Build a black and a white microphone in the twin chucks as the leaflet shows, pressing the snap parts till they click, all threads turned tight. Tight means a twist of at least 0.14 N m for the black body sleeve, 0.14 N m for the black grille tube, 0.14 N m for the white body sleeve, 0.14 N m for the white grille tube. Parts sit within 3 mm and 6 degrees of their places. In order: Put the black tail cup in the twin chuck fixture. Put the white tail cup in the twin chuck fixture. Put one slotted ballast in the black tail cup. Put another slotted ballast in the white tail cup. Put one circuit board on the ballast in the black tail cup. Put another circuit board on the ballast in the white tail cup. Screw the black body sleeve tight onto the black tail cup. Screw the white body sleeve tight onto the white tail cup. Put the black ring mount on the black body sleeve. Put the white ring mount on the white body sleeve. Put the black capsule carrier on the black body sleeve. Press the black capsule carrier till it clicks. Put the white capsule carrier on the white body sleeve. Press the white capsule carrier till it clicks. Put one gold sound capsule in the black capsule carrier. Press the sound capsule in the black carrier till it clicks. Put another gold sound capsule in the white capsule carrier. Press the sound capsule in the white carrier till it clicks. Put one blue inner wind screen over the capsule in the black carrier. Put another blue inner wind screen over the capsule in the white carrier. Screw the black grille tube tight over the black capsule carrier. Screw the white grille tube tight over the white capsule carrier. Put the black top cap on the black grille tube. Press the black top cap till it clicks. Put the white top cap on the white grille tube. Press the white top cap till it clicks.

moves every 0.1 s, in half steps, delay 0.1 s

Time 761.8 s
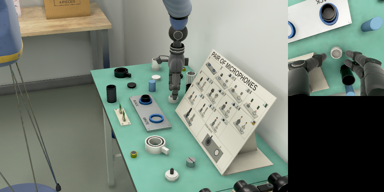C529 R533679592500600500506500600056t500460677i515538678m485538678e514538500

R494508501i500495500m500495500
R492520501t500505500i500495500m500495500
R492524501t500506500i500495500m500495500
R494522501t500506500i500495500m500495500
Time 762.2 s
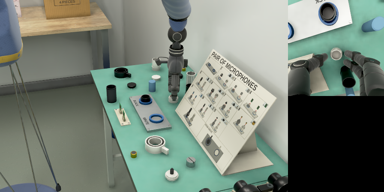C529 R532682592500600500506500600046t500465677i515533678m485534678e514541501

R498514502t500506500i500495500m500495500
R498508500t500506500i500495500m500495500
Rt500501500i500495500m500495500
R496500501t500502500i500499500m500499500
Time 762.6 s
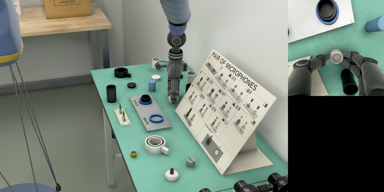C529 R532685592500600500506500600036t500471677i515529678m485529678e514543501

Rt500505498i500497499m500497499
Rt500510497i500495498m500494498
R498498500t500511497i500493498m500492498
R498488500
R496476497t500510497i500492498
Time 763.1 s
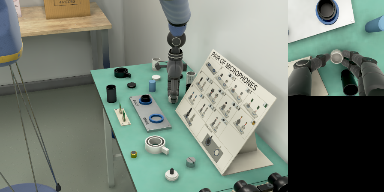C529 R532685592500600500506500600034t500472677i515528678m485528678e514543501

R491464484
R482460464e493474458
R470462442e488476441
R461468424e483484424
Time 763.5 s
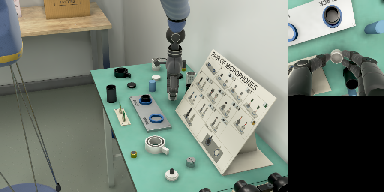C529 R530679587500600500506500600033t500472677i515528678m485528678e512537491

R457474411e478484409
R454482406e474488408
R455486409
R458492415
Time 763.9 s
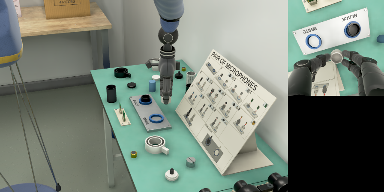C529 R520674567500600501506499600033t500472677i515528678m485528678e506534471

R464500429
R471506446
R482514466
R489518482e496508491
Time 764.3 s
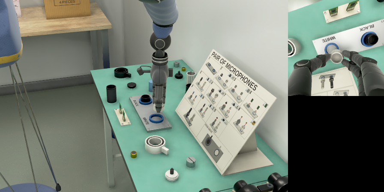C529 R514675552500600500506500600033t500472677i515527678m485528678e501536459

hold
R496500499
R498496502
hold
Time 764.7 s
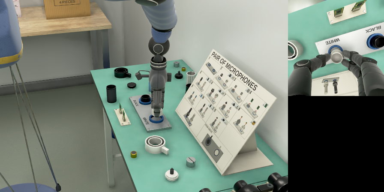C529 R513677551500600500506500600033t500472677i515527678m485528678e501536459

hold
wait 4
R500502502498500498500
R500508502496500497500
R500510502e503516505
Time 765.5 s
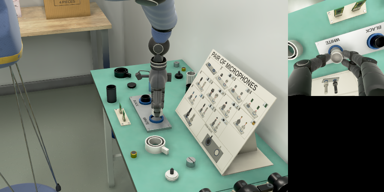C529 R513678551500600499506501600033t500472677i515527678m485528678e502536460

R498510502e499528496
R498508500e496530489
R498506500e496528489
R498504502500500498500
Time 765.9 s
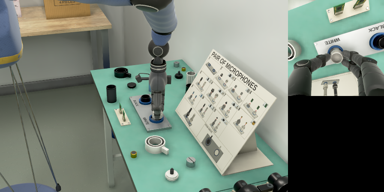C529 R513680551500600498506502600033t500472677i515527678m485528678e502541459

R498506502
hold
hold
hold
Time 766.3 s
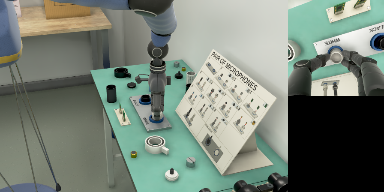C529 R513681551501600499506501600033t500471677i515527678m485527678e501542459

R500498502
R500496502
R500494502
R500490502
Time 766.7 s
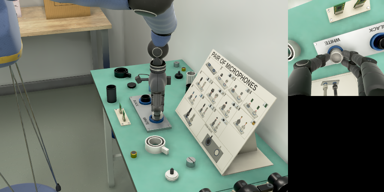C529 R513681551501600499506501600033t500471677i515527678m485527678e501542459

R500488500
R498486500
R496486501
R496488501
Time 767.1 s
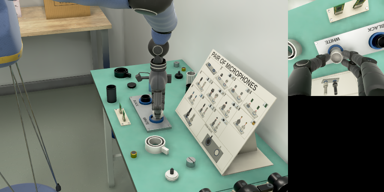C529 R513678551501600499506501600033t500471677i515527678m485527678e501541458

hold
R498494502
hold
hold
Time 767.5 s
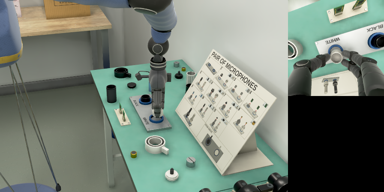C529 R513678551501600499506501600033t500471677i515527678m485527678e501540458

R494502499497500506500
R490506498494500509500
R494508499495500505500
R496510499
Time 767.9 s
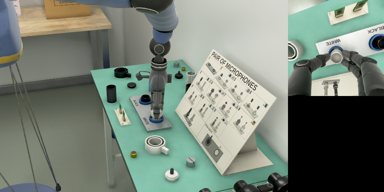C529 R513679551497600496506504600033t500471677i515527678m485527678e502541460

R496508499
R496506501
R498504502
R498504502
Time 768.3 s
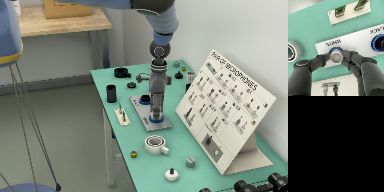C529 R512682551497600496506504600033t500471677i515527678m485527678e503542461

hold
hold
Rt500508498i500495499m500495499
Rt500503500i500498500m500498500
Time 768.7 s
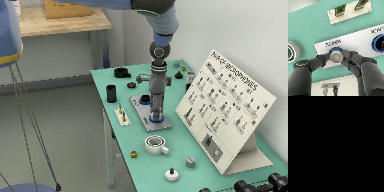C529 R512682551497600496506504600033t500471677i515527678m485527678e503543461

Rt500499500i500501500m500501500
Rt500498500i500502500m500502500
Rt500497500i500503500m500504500
Rm500503500
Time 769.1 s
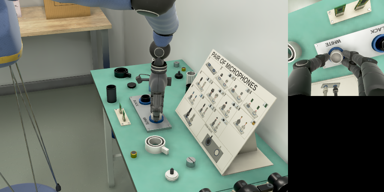C529 R512682551497600496506504600038t500468677i515529678m485529678e503543461

hold
Ri500501500
Ri500501500
R498492500505500497500
R496486499509500494500i500501500
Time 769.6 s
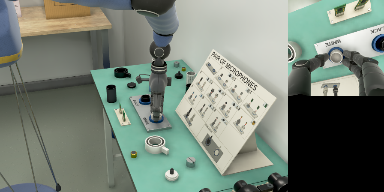C529 R512682551498600497506503600041t500467677i515531678m485531678e502543460

R496482499
R496484501
hold
hold
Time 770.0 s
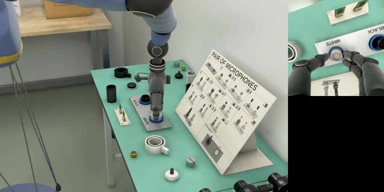C529 R512679551500600500506500600041t500467677i515531678m485531678e500542456

hold
R498496500
hold
hold
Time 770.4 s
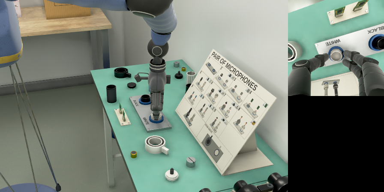C529 R512679550500600500506500600041t500467677i515531678m485531678e500542456

Rt500506500i500495500m500495500
hold
Rt500506499i500495500m500495500
Rt500506500i500495500m500495500
Rt500504500i500495500m500495500
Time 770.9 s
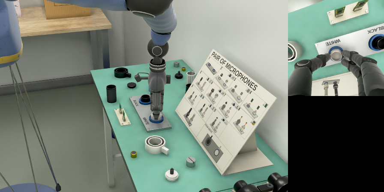C529 R512679551500600500506500600031t500473677i515527678m485526678e500542456

Rt500508497i500494498m500495498
Rt500510496i500493498m500493498
Rt500501500i500499500m500499500
R498500502t500500501i500500501
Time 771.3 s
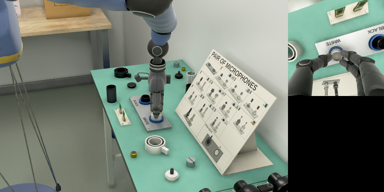C529 R512679550500600500506500600016t500482674i515520677m485520677e500542456

Rt500501500i500499500m500499500e498498498
R498506500t500503499i500496499m500496499
R498510500
R496512499t500501501i500498500m500498500
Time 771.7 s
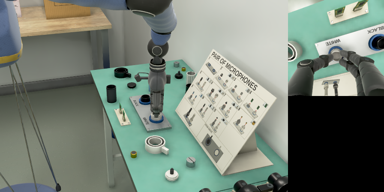C529 R512679550500600500506500600015t500482674i515520677m485520677e500542457

R496516499t500500501i500499500m500499500
R496516499t500499501i500500501m500500501
R496518499
R496520499t500497502i500501500m500501500
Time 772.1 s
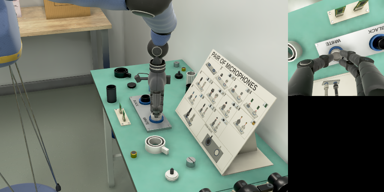C529 R512680550500600499506501600015t500482674i515520678m485520678e501542457

hold
R496518499
R496512499t500499502i500499500m500499500
R496506501t500501501i500498500m500498500
R496498501
R496494501
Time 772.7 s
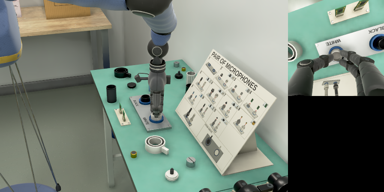C529 R512679550500600499506501600015t500482674i515520677m485520677e501542457

Re497494495
Rt500499501m500499500
hold
Rt500498501i500501500m500501500
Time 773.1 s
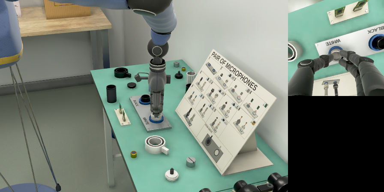C529 R512679551500600500506500600015t500482675i515519677m485520678e500541457

R499490504t500497501i500502500
R501474508500500498500t500493501i500506500m500505500
R503466529t500489501i500509501m500509501
R508472556t500489501i500510501m500509501
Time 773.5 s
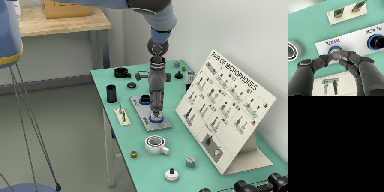C529 R512676552501600500506500600022t500478676i515522677m485522678e501539458

R517482586498498498500t500492500m500507500
R521488607e539496599
R523490618e537498608
R525490620500498498500e532498614
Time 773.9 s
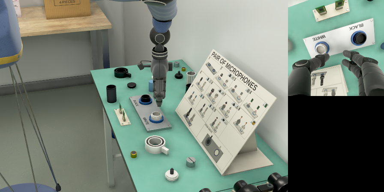C529 R517672572501600499505500600040t500468676i515530678m485530678e509538479

R524494618e527502612
R524496618501498496500
R522500618
R525496622500498498500
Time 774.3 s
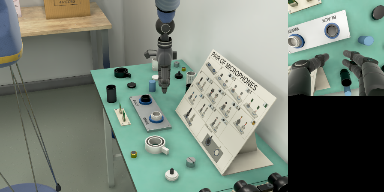C529 R523672597502600499503501600040t500468676i515531678m485531678e514539504

R523498622500496498500e505512619
R523500622501496496500e502508614
R525498620e496510613
R524500618501498496500e489514616
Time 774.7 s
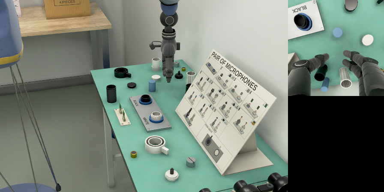C529 R529672624503600499501501600040t500468676i515531678m485531678e515540531

R523502620e485518619
R523502620501498496500e478520620
R523504618
R524506618501498496500
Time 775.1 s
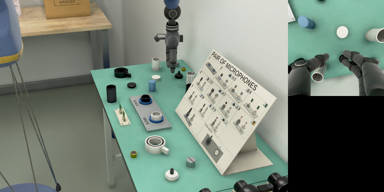C529 R535673651504600498500502600040t500468676i515531678m485531678e510544557

R524504618e453524626
R523508612501498496500e445526626
R519510597501498494500
R514514578501498494500
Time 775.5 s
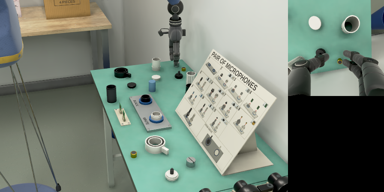C529 R541675676505600498499502600040t500468676i515531678m485531678e500549584

R512514557
R508516536501498496500
R503514519
hold
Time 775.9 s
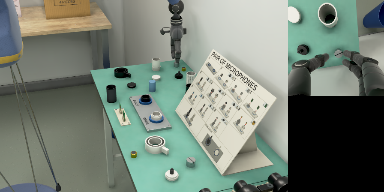C529 R543679687506600498498502600040t500468676i515531678m485531678e492554596

hold
hold
hold
hold
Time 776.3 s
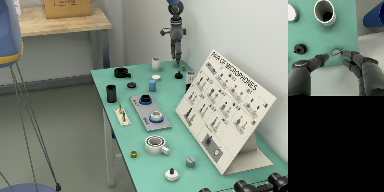C529 R544679687507600499497502600040t500468676i515531678m485531678e493554596

hold
R496498497
hold
hold
hold
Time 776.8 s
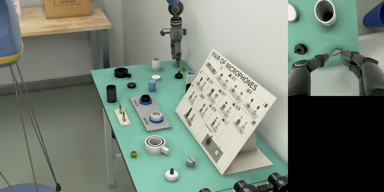C529 R544679687507600499497502600040t500468676i515531678m485531678e493554595

R498508502t500505500i500494500m500495500
R496518501
R496524501
R496522501t500504500i500494500m500495500
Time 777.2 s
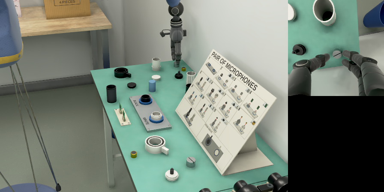C529 R544682687507600498497502600032t500472676i515526678m485527678e492557597

R496514499t500504500i500494500m500495500
R498504500t500504500i500494500
R498500500t500504500i500499499m500495500
Rt500499500m500495500
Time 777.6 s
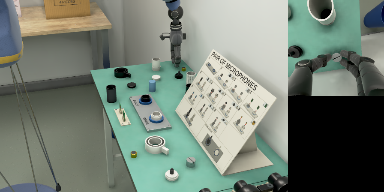C529 R543685687507600498497502600024t500476677i515522679m485522678e491559597

Rt500499500m500499500
Rt500504499i500495499m500499499
R496496499t500508498i500493499m500497499
R496486497500502498500i500493499m500496499
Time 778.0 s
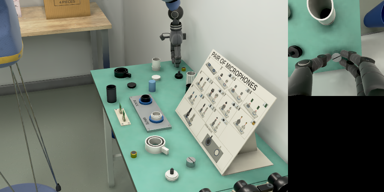C529 R544685687507600499497502600023t500476677i515522678m485521678e491559597

R495474493500504498500m500495498
R488468474500504500500i500492498
R478466453500504502500e534470445
R472466432500506502500t500507498e544466423
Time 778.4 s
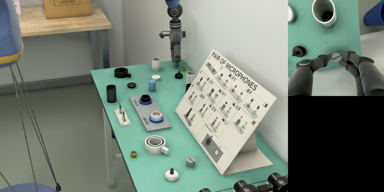C529 R542681683508600499500501600021t500477677i515521678m485520677e497553588

R464466418500506500500t500509497i500492497m500495499e549466409
R460470405500506500500t500510497i500491497
R457468401500508502500
R455472398497508504500m500494498
